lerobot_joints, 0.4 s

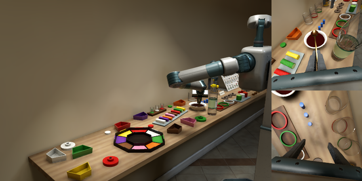R joints 49 53 -49 95 -113 98 -27, 597 -416 122, 0 0 -100, 86 -51 0, 94. L joints 73 42 -112 132 18 -46 -119, 481 24 119, 38 -59 -71, -84 -54 0, 6. Torso joints 859. Base. Camera -574 1843 764, 69 -68 -26, -71 -71 -1
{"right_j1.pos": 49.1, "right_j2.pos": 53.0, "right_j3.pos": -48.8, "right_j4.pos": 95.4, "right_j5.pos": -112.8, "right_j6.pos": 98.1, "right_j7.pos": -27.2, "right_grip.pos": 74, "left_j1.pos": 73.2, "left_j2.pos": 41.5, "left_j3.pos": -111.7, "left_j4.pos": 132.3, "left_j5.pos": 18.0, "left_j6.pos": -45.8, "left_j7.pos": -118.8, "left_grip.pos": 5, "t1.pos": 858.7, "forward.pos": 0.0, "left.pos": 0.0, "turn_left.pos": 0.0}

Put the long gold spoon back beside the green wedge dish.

{"right_j1.pos": 49.2, "right_j2.pos": 53.0, "right_j3.pos": -48.8, "right_j4.pos": 95.9, "right_j5.pos": -112.9, "right_j6.pos": 98.3, "right_j7.pos": -26.7, "right_grip.pos": 74, "left_j1.pos": 73.1, "left_j2.pos": 42.0, "left_j3.pos": -111.7, "left_j4.pos": 132.5, "left_j5.pos": 17.6, "left_j6.pos": -45.5, "left_j7.pos": -118.9, "left_grip.pos": 0, "t1.pos": 858.7, "forward.pos": -2.1, "left.pos": 10.9, "turn_left.pos": 0.0}
